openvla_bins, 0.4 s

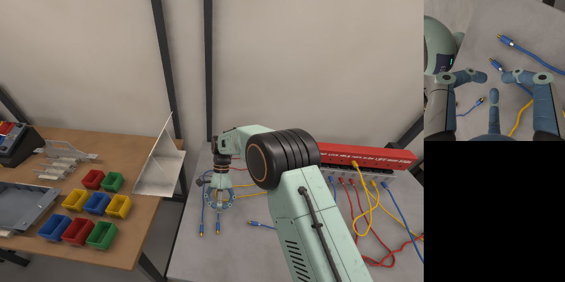R 29 267 668, -4 100 4, 6 -4 100, 28, tips 0 -22 133, 19 11 133, -19 11 132. Base. Camera 1565, 0 -75 -66

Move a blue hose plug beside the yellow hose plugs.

128 130 129 128 129 129 50 128 128 128 128 128 128 128 128 128 128 128 128
